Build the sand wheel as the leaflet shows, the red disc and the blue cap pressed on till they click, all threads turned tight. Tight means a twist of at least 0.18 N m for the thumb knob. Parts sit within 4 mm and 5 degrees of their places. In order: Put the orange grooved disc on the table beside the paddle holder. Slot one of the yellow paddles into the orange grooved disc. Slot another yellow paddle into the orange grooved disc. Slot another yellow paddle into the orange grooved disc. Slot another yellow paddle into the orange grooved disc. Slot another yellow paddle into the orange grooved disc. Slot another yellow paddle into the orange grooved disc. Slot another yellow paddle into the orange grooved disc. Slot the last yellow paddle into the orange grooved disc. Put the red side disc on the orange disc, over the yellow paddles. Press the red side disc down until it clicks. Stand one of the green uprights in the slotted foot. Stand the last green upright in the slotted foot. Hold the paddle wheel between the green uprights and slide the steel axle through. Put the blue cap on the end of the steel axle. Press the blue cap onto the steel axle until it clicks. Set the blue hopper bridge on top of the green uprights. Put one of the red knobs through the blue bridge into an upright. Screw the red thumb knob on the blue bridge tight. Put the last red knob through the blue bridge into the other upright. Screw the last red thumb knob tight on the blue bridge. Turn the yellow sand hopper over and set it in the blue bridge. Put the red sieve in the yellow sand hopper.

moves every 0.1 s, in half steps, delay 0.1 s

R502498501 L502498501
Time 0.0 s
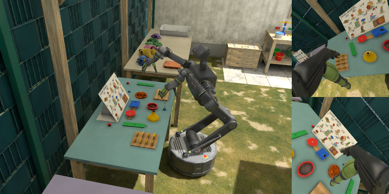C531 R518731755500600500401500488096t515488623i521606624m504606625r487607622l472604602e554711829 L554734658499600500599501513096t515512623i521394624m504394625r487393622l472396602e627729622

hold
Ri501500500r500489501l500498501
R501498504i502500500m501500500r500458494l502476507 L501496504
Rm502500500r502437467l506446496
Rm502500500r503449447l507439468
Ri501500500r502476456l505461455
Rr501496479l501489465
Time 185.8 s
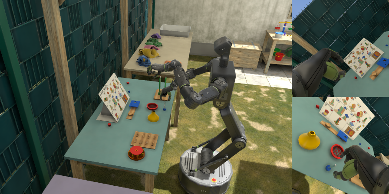C531 R554784724500600499402500521031t515515624i515580625m506544574r490540566l479539559e617749785 L520694663456588516575547454027t515474624i524432626m506432625r491460566l479461560e584695579

Rt500508500i500488500
Rt500508500i500494500
Rt500503500i500496500
Rt500503500i500498500
Rt500503499i500494499
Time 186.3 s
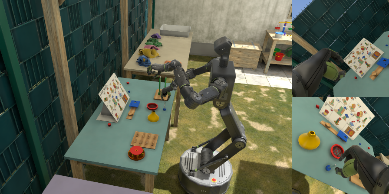C531 R554784724500600499402500521013t515527624i515566626m506544574r490540566l479539559e617749785 L520694663456588516575547454027t515474624i524432626m506432625r491460566l479461560e584695579

Rt500502500i500499500
hold
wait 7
R502500499
R502508501
R502518501501500502500
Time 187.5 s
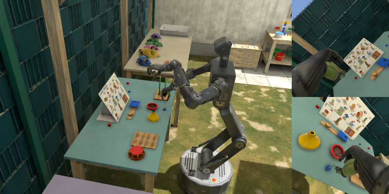C531 R554784724500600499402500521010t515529624i515564626m506544574r490540566l479539559e617749785 L520694663456588516575547454027t515474624i524432626m506432625r491460566l479461560e584695579

R503528503
R503532503
R503526503
R502518501
hold
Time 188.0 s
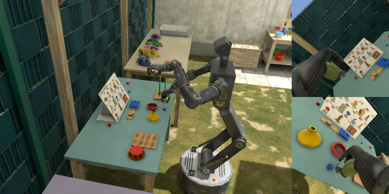C531 R554791725499600499402499521010t515529624i515564626m506544574r490540566l479539559e620752785 L520694663456588516575547454027t515474624i524432626m506432625r491460566l479461560e584695579

R502502499
hold
R502498501
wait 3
R501496504
hold
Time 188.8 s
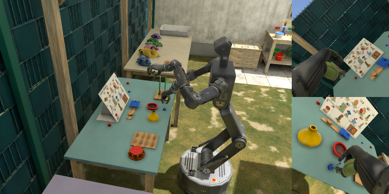C531 R554792725499600499402499521010t515529624i515564626m506544574r490540566l479539559e620753785 L520694663456588516575547454027t515474624i524432626m506432625r491460566l479461560e584695579

hold
hold
Rt500505500i500494500
hold
Rt500505500i501494500
Rt500505500i501494500
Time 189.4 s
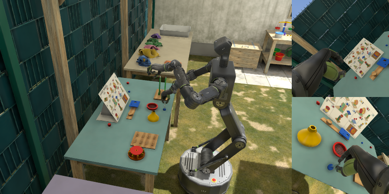C531 R554792725499600499402499521003t515533624i516559626m506544574r490540566l479539559e620752785 L520694663456588516575547454027t515474624i524432626m506432625r491460566l479461560e584695579

Rt500504500i501494500
Rt500505500i501494500
Rt500503499i500496499
Rt501507498i501492497m500500498r500501499l500501499
Rt501511496i502488495m500500497r500500497l501500497
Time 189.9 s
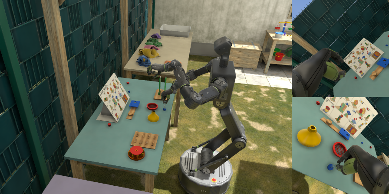C531 R554792725499600499402499521000t515536625i516555626m506544574r490540566l479539559e620752785 L520694663456588516575547454027t515474624i524432626m506432625r491460566l479461560e584695579

Rt501512495m500500497
Rt501513496i502488496m500500497r500500497l501500497
Rm500500497r500500497
R503498503498500501500m500500497r500500497l500500498
R505498509492500502500t502512496i502487495m500500497r500500497l500500498
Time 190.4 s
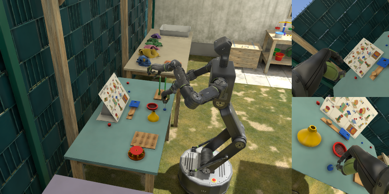C531 R554792725499600499402499521000t514537624i516555626m506544569r490540561l479539555e620752785 L520694663456588516575547454027t515474624i524432626m506432625r491460566l479461560e584695579

R507498517482500503500
R507500527472500505500m500500497r500501497l500501498
R510502537465500507500
R512506544459500509500m500500497l500501498
R513510548461500508500m500500497r499501499l500501499e575480556
